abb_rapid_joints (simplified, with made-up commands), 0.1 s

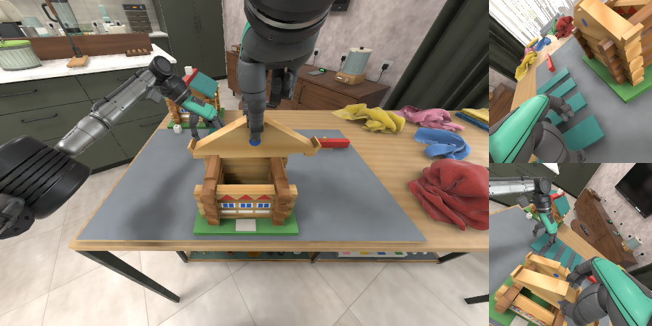R joints 132 32 -77 120 87 -101 87, 415 -15 251, 0 0 -100, 100 0 0, 19, tips 15 30 124, 24 63 125, 7 64 125, -10 43 56, -22 42 51. L joints 92 22 -56 48 96 -90 -66, 656 120 66, 0 1 -100, 0 100 1, 57, tips 14 -11 124, 23 -83 126, 6 -83 125, -10 -40 66, -21 -39 60. Torso joints 153. Base. Head 0 29. Camera 198 0 377, 73 0 -68, 0 -100 0
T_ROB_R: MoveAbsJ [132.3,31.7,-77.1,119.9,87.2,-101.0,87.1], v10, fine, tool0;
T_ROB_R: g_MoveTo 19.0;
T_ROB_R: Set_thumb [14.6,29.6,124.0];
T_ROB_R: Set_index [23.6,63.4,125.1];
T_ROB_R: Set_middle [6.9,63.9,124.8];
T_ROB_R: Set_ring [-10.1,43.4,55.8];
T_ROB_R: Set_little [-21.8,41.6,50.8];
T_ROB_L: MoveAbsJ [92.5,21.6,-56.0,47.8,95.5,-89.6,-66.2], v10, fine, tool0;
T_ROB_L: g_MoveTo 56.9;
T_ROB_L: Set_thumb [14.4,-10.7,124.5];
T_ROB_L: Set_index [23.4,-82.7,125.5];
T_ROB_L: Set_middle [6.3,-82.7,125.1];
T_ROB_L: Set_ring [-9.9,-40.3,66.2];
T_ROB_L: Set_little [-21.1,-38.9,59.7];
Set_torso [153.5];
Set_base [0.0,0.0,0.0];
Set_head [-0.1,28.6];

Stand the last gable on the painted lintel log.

T_ROB_R: MoveAbsJ [131.0,30.7,-81.1,125.1,85.2,-98.0,93.5], v300, fine, tool0;
T_ROB_R: g_MoveTo 4.0;
T_ROB_R: Set_thumb [17.6,47.6,118.0];
T_ROB_R: Set_index [22.3,54.3,122.5];
T_ROB_R: Set_middle [6.2,56.5,121.9];
T_ROB_R: Set_ring [-10.4,42.9,55.8];
T_ROB_R: Set_little [-21.4,41.6,50.9];
T_ROB_L: MoveAbsJ [92.3,21.4,-56.1,47.5,95.5,-89.5,-66.5], v20, fine, tool0;
T_ROB_L: g_MoveTo 56.8;
T_ROB_L: Set_thumb [14.5,-10.8,124.5];
T_ROB_L: Set_index [23.5,-82.2,125.5];
T_ROB_L: Set_middle [6.3,-83.2,125.1];
T_ROB_L: Set_ring [-10.0,-40.3,65.4];
T_ROB_L: Set_little [-20.9,-38.8,59.7];
Set_torso [154.7];
Set_base [-0.2,0.0,0.0];
Set_head [-0.2,28.7];
